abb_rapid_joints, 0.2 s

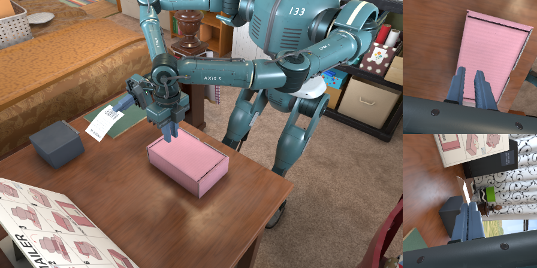R joints 90 52 -123 109 -19 -58 30, 600 -246 141, 98 3 -18, 18 1 98, 0. L joints 89 -5 -82 41 83 -95 -44, 580 -19 158, -1 0 -100, -100 -2 1, 16. Torso joints 374. Base. Camera 969 447 724, -54 -49 -68, -67 74 0
T_ROB_R: MoveAbsJ [89.6,52.2,-122.7,109.2,-19.4,-58.2,29.8], vmax, fine, tool0;
T_ROB_R: g_MoveTo 0.0;
T_ROB_L: MoveAbsJ [88.7,-5.3,-81.6,40.6,83.0,-94.6,-43.5], vmax, fine, tool0;
T_ROB_L: g_MoveTo 16.2;
Set_torso [373.9];
Set_base [0.0,0.0,0.0];

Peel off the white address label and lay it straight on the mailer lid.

T_ROB_R: MoveAbsJ [85.9,46.8,-121.4,116.2,-17.8,-71.2,27.1], vmax, fine, tool0;
T_ROB_R: g_MoveTo 1.0;
T_ROB_L: MoveAbsJ [88.0,-5.1,-81.9,40.9,82.8,-94.0,-43.4], vmax, fine, tool0;
Set_torso [380.5];
Set_base [0.1,-0.1,0.0];
